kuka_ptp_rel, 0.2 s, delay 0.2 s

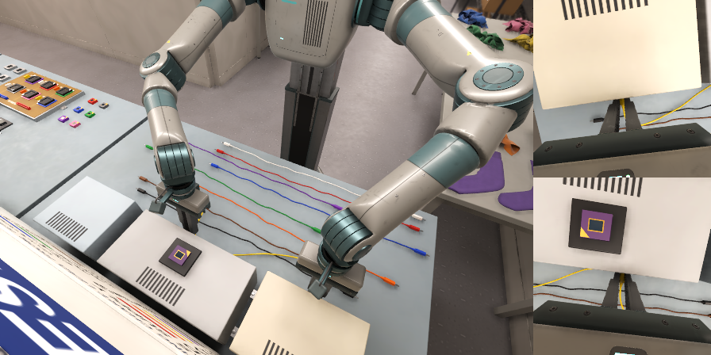R joints 69 10 -77 63 -119 83 -129, 750 -47 84, 15 -1 -99, 0 -100 1, 12. L joints 90 36 -120 71 -85 55 -144, 750 334 87, 17 0 -99, 0 -100 0, 11. Torso joints 840. Base. Camera 933 290 729, -55 -28 -78, -46 89 1

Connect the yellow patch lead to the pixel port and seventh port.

R: PTP_REL {A1 0.02, A2 -0.15, A3 0.01, A4 -0.46, A5 0.07, A6 -0.11, A7 -0.28}
R: GRIP(0.3)
L: PTP_REL {A1 -0.14, A2 -0.16, A3 0.08, A4 -0.40, A5 0.17, A6 0.06, A7 -0.28}
L: GRIP(0.4)
